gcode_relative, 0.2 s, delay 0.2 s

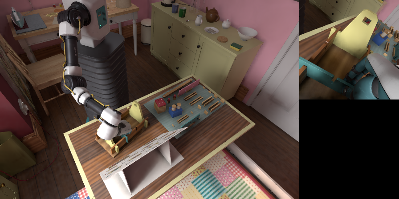R 395 -433 81, -16 6 -99, 32 95 1, 1, tips 15 37 124, 20 53 125, 4 53 124, -10 40 66, -22 39 60. Base. Camera 733 -888 966, -24 63 -74, 92 39 3

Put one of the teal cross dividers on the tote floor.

G91 G1 X0.3 Y0.2 Z-4.1 A0.0 B0.0 C0.0 S0.0
